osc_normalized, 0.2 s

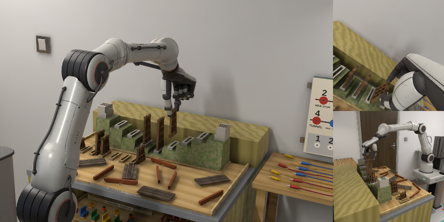R 785 17 1076, 7 1 -100, 100 3 7, 23, tips 21 36 176, 21 97 178, 9 64 89, -14 60 79, -31 60 72. Base. Camera -714 -717 1597, 85 43 -30, 46 -89 3

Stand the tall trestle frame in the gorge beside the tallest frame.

[0.067, 0.001, -0.080, -0.001, -0.017, -0.001, 0.89, -0.009, 0.002, 0.000, 0.000, 0.000, 0.000, 0.000, 0.000, 0.000, 0.000, 0.000, 0.000, 0.000, 0.000, 0.000, 0.000, 0.000, 0.000]
